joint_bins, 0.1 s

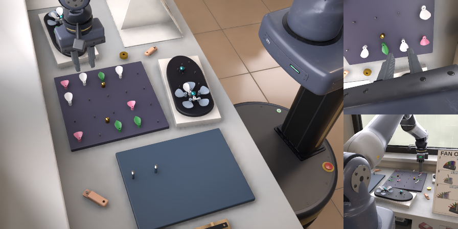R joints 17 71 44 0 66 75, 661 -180 74, 0 1 -100, 100 -3 0, 28. Torso joints 540. Base. Camera 863 580 815, -35 -53 -77, -88 47 7

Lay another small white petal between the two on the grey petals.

128 131 125 127 128 133 66 128 128 128 128
